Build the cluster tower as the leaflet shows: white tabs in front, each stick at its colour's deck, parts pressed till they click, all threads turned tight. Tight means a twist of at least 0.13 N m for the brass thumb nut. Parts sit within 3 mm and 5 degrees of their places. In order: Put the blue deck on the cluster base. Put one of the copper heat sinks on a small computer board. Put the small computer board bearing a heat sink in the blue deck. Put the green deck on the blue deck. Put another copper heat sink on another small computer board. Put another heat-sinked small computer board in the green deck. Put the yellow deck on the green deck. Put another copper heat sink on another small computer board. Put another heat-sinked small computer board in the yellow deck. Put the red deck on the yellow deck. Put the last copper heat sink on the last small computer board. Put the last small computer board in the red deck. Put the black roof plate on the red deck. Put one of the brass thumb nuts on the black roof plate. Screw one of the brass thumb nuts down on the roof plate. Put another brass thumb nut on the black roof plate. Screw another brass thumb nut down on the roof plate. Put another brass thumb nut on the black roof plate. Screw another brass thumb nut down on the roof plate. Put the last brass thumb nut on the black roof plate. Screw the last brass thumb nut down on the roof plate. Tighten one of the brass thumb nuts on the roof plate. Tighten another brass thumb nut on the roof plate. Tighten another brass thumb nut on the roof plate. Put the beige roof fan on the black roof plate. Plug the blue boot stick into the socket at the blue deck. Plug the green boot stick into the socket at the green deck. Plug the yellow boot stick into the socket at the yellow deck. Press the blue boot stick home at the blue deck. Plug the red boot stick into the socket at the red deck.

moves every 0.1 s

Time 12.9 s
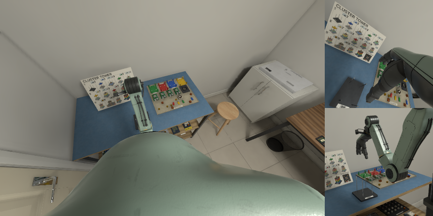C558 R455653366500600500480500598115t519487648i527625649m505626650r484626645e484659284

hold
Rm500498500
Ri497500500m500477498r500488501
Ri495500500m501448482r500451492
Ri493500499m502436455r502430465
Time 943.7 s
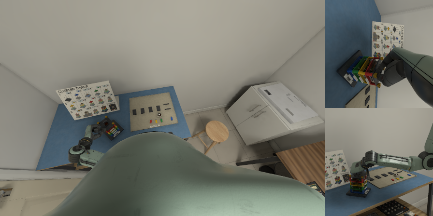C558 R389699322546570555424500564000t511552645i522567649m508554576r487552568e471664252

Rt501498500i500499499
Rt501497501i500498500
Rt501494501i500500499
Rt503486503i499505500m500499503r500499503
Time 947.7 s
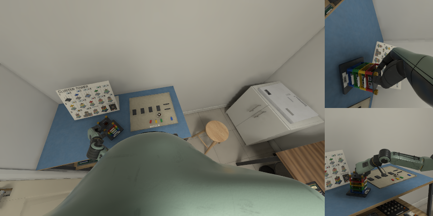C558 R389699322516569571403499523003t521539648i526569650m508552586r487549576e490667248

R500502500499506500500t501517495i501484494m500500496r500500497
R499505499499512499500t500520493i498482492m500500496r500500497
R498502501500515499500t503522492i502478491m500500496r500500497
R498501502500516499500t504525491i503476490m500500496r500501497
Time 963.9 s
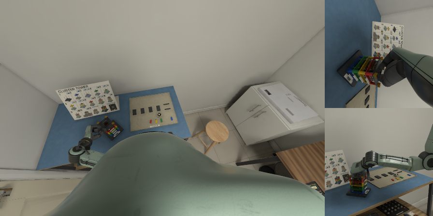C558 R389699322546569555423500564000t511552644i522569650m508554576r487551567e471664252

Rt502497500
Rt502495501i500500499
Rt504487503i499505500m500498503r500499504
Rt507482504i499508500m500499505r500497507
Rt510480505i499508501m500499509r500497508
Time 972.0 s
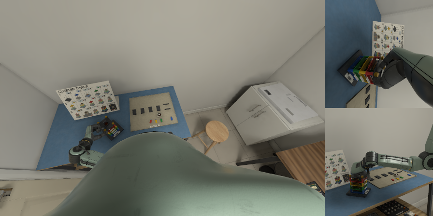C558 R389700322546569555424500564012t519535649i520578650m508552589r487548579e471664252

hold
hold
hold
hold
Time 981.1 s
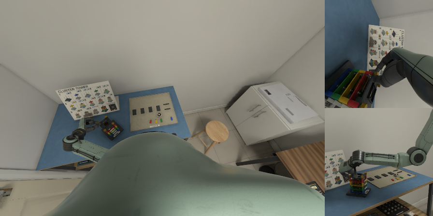C558 R372700337544570556422500562002t519541649i525570650m508553585r487549576e454657260

R498501501500513500500t504532487m500500496r500500497
R498501501500515499500i503472488m500500496r500500497
R498500502500516499500t506532487m500500496r500500497
R499499502500517500500m500500496r500501497
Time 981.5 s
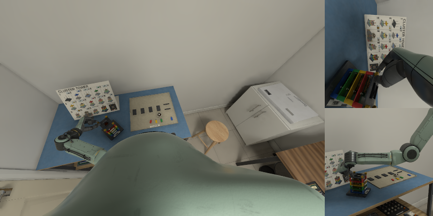C558 R372700337557569545438500579002t518540649i521570650m508553580r487549572e444651262

R499499502500517500500
R499500503499516500500m500501497r500501497
R499499503499516500500
R499499502500515500500
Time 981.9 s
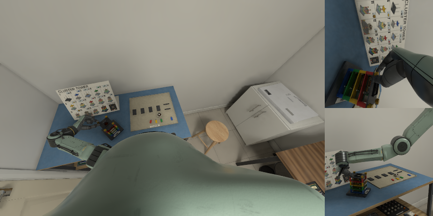C558 R372700337566569529460500591002t518541649i521570650m508554577r487550569e430639267

R499500502500513500500r500502498
R500499502499509500500
R500499501
hold
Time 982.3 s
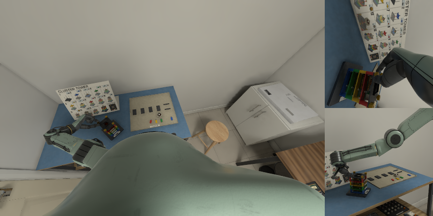C558 R372700337569569522469500595003t518540649i521570650m508554576r487552567e422629270

R500499500500500500500
hold
Rt507531488i505474489m500500499
Rt503515496i502487496
Rt499500500i500500501m500500501
Rt500499500i500501500m500500501
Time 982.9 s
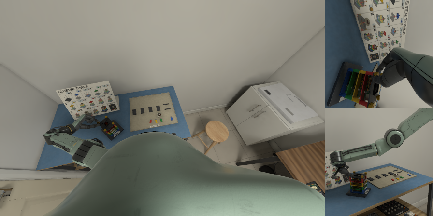C558 R371700337569569522469500595005t518538649i521571651m508554576r487552567e422629270

hold
Rt501500499i500500499
Ri500501499
Rt500495499i499505499m500500501r500499501
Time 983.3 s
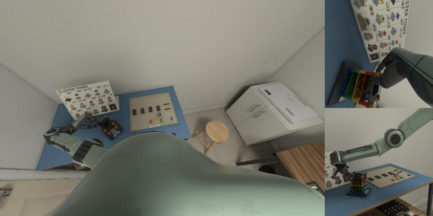C558 R372700337569569522469500595007t518537649i521573650m508554577r487552567e421629270

Rt501495500i499507500m500501504r500498506
Rt501497500m500499508r500496508
Rt501500500i500502501m500499505r500497508
Ri500499500m500497506r500499506
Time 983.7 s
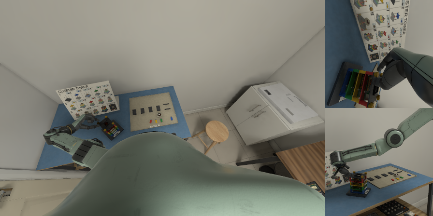C558 R372700337569569522469500595013t519534649i521579650m508553583r487548576e421629270

Rm500499505r500500504
Rt500501500m500499504
Rm500501502
Rm500501502r500500501
R501500500500497500500
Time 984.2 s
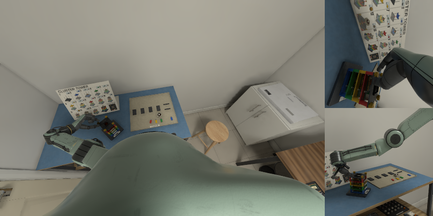C558 R372700337569569522469500595011t519535648i521578650m508552589r487548579e421629270

R501500499500492500500
R502500498500489500500
R502500498500487500500
R503500498500485500500
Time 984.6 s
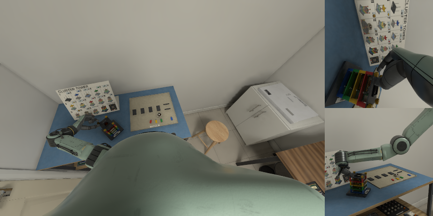C558 R372700337564569532455500589012t519535648i521578650m508552589r487548580e431640266

R502500498500484500500
R502501498501485500500
R502500499501486500500
R502500499500488500500
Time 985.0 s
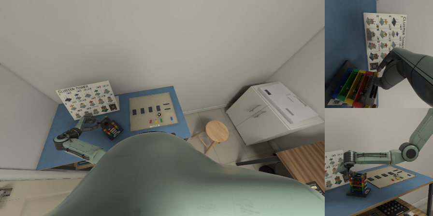C558 R372700337555569546436500577012t519535648i521578650m508552589r487548580e444651262

R501500499500493500500
hold
hold
Rt500501500
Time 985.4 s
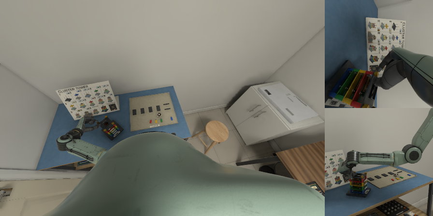C558 R372700337552569550431500572012t519535648i521578650m508552589r487548580e447653261

Rt500504500i500496500
Rt500504500
Rt500504500i500496500
Rt500504500i500496500
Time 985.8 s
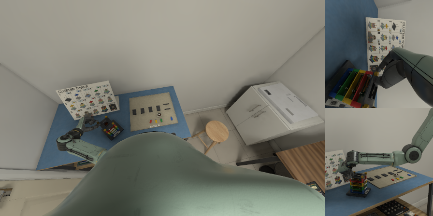C558 R372700337552569550431500573006t519538649i521574650m508552590r487548580e447653261

Rt500501500i500496500
Ri500499500
Rt501512496i502489496m500500498r500501498
R501500501t503524491i504478491m500499496r500500496
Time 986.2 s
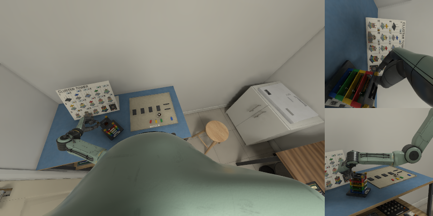C558 R372700337552569550431500573003t519540648i521572650m508552588r487549578e447653261

Rt504530488i505473488
R500500500500501500500m500500496r500500496
R499500501500506500500m500500496r500500497
R498501501500512500500m500500496r500500497
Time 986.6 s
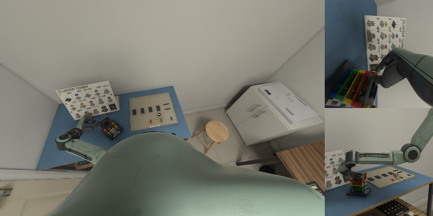C558 R372700337555569546436499577002t520541648i524571649m508552583r487548574e445652262

R498501502500515500500m500500496r500501497
R498501502499516500500
R498500502499516500500m500500496r500501497
R498500502499515500500
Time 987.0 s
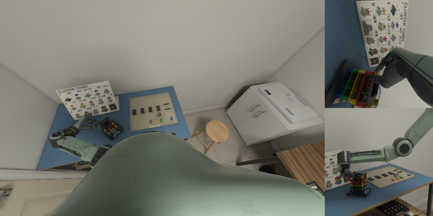C558 R372700337564570532456499590002t518540648i524570649m508552578r487550570e433642266

R498500502499514500500t506529488m500501497r500501497
R498500502500513500500
R499500501500508500500
Rt508530488i502476490m500501499r500502499
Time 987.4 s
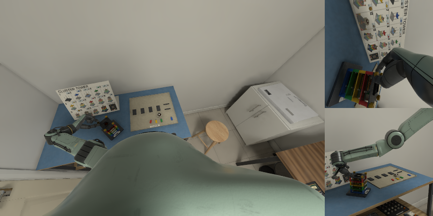C558 R372700337568569523470499595002t518540648i525570649m508553576r487551568e423630270

hold
R499500500499500500500
hold
R498502499i496475489
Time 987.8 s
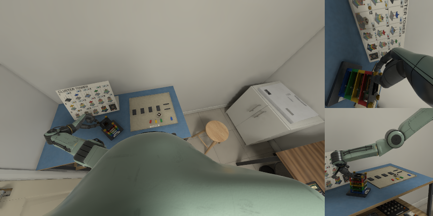C558 R372699338568570522470499595003t520539649i530569649m508554576r487552567e422630270

Rt506531487
hold
Rt507525491i498480491
Rt503510497i499492497
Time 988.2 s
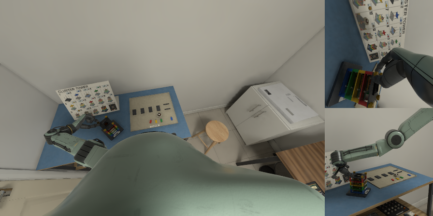C558 R372699338568570522470499595003t520539649i526569649m508554576r487552567e422630270

Rt500499500i501500500
Ri503500500
Ri502500500
Rt501500500i501500500
Rt500498500i500502500
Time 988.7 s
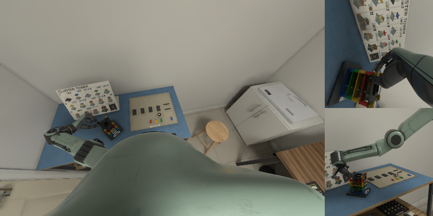C558 R372700337568570522470500595006t519537649i528571650m508554576r487552567e422630270

Rt500496500i500503500
hold
Ri499502500m500499502r500499502
Ri496502500m500499507r500498506
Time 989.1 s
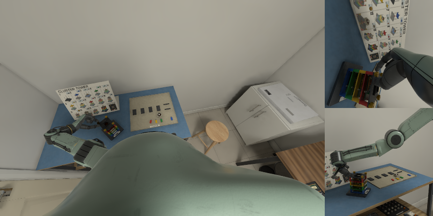C558 R372700337568570522470500595011t519534649i528575650m508553577r487551568e422630270

Rt500501500i496502500m500498509
Ri495502500m500499509r500499506
Rm500500506r500499506
Ri497501500m500501504r500499506
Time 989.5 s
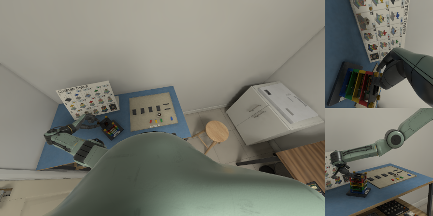C558 R372700337568570522470500595011t519534649i522577650m508552587r487549577e422630270

Rr500499504
R500500499500495500500
R500500498500490500500m500500501
R502501497500487500500
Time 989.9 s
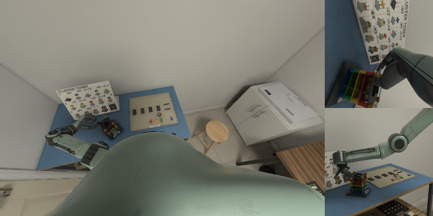C558 R372700337566570528460500592011t519535649i521577650m508552589r487549579e427636268

R502500498500484500500
R502500498500483499500
R502500498501484500500
R502501498501484500500
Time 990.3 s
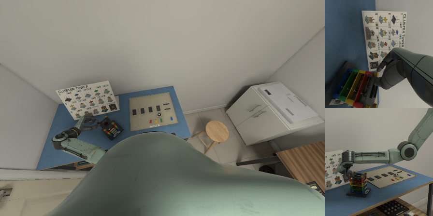C558 R372700337557570544439500579011t519535649i521577650m508552589r487549579e440648263

R503501498500484500500
R503500499500484500500
R503500499500485500500
R502500499500489500500
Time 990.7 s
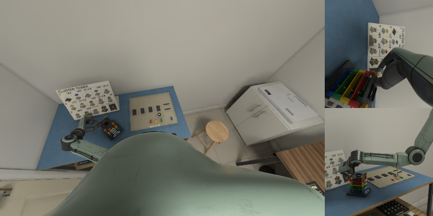C558 R372700337545570556422500563011t519535649i521577650m508552589r487549579e452656260

R501500500500495500500
hold
hold
Rt500504500i500498500
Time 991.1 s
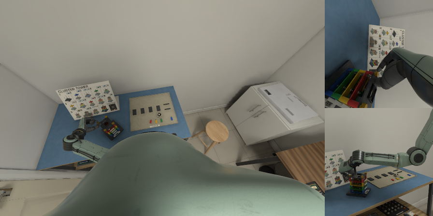C558 R372700337544570557421500561011t519535649i521577650m508552589r487549579e454657260

Rt500505500i500496500
Rt500505500
Rt500505500i500496500
Rt500499500i500496501
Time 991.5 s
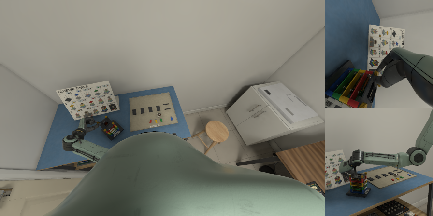C558 R372700337544570557421500561005t519539649i521574650m508552589r487549579e454657260

Rt500501499i500501500
Rt501512496i502490496m500500498r500500499
Rt503524492i504480492m500499496r500500496
Rt504531488i505473488
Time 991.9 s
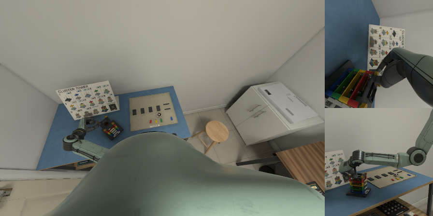C558 R372700337544570557421500561002t520541648i522571649m508552587r487549577e454657260

Rm500500496r500500496
R499500500500503500500t503529489m500500496r500500497
R498500501500509500500m500500496r500500497
R497500502500514500500m500500496r500501497
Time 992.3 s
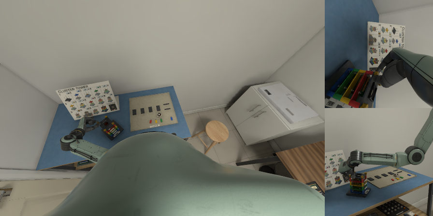C558 R372700337549570553427500568001t519541648i522571649m508552582r487549573e451655261

R497500502500516500500
R498500502500517500500m500500496r500501497
R498500502500517500500
R498500502500517500500t506530488i504475490m500501497r500501497
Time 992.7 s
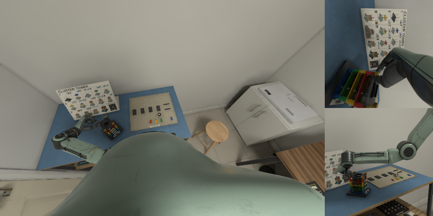C558 R372700337561569539446499584001t517541648i522570649m509552577r487550570e439647264

R498499502499516500500
R497499502499515500500
R497499501500514500500
R497499501500512500500t508530488i504477490m500501499r499501499
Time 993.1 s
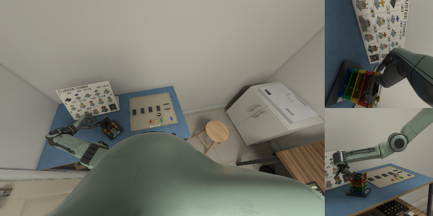C558 R372700337568569525466499594002t517541648i522570649m509553576r487551568e426635268

R498499501499507500500
hold
hold
Rt506522493i503484494
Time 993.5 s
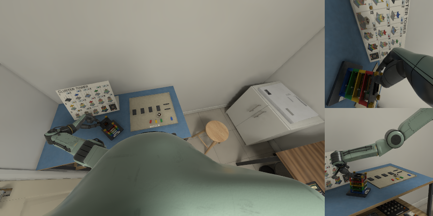C558 R372700338569569522470500595002t517541648i522569649m509554575r486552567e422630270

Rt502506498i501495498
Rt500499500i500501500
hold
hold
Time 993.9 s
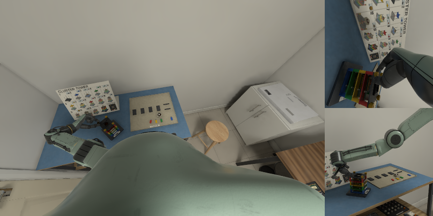C558 R372700337569569522470500595006t517538649i522572649m509554575r486552567e422630270

Rt501500500i500501500
Rt500498500i499503500
Rt500497499i499504499
Rt500497499i499502500
Rt501497500m500500502r500499503
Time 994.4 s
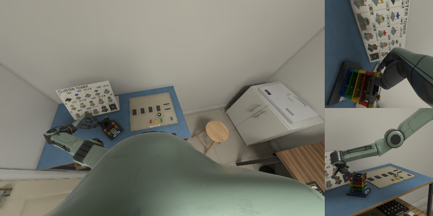C558 R372700337569570522470500595010t517535648i521575649m509554575r486552567e422629271

Rt502499500i500501501m500496505r500499506
Ri500501501m500500507r501499506
Ri500502500m500500505r501499507
Ri500501500m499501508r500499506
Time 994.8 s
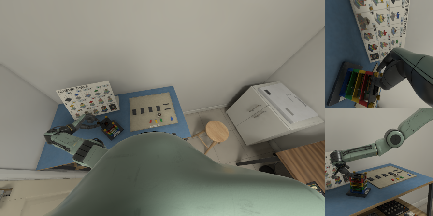C558 R372700337569570522470500595012t518534648i521577650m509553582r487550574e422629271

Rr500498505
R500500499500499500500t501500500m499500506
R500500499500494500500
R501500498500490500500r500500501
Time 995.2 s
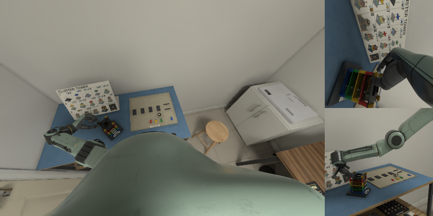C558 R372700337568570524466500594012t519534648i521578650m508552589r487548579e424632269

R502500497500487500500
R502500498501485500500
R502500498501485500500
R502500498500485500500
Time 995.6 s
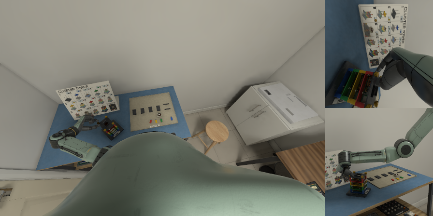C558 R372700337561570538447500585012t519534648i521578650m507552590r487548580e437645265

R502500499500485499500
R502501499501486499500
R502500499501491500500
hold
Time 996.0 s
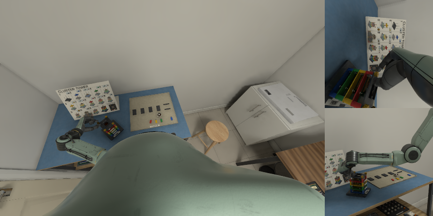C558 R372700337553569549432500573012t519534648i521578650m507552590r487548580e446652262

R500500500500499500500
Rt500499500i499501500
Rt500503500i500497500
Ri500496500
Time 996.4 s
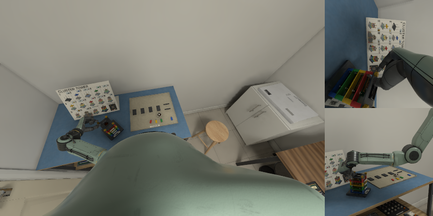C558 R372700337552569550431500572012t519534648i521578650m507552590r487548580e447653261

hold
Rt500503500i500496500
Ri500496500
Rt500503500i500496500
Rt500499500i500499500
